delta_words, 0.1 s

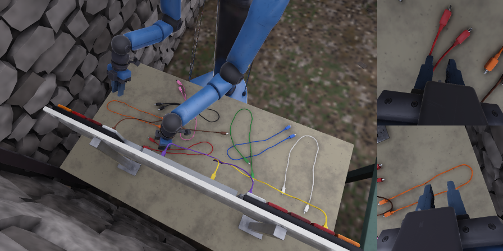R -370 887 532, -31 85 -43, -81 0 59, 26. L -176 1003 313, -32 94 -8, 2 9 100, 26. Base. Camera 1042, -5 93 37, 100 5 0

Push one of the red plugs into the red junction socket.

R right 0 L left 42 down 5 near 10 tipaway 4 cw 10 tipleft 7 B500500500
